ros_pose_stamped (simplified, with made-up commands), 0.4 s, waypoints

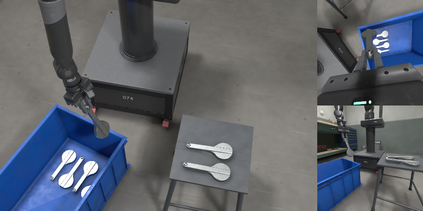R 564 -58 534, 6 23 -97, 97 -25 0, 20. Camera 1354 393 1787, -56 -12 -82, -21 98 0
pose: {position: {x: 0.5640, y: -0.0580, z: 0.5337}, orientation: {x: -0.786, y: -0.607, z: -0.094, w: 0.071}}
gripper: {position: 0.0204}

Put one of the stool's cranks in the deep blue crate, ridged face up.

pose: {position: {x: 0.5703, y: -0.1336, z: 0.3927}, orientation: {x: -0.805, y: -0.582, z: -0.095, w: 0.062}}
gripper: {position: 0.0107}
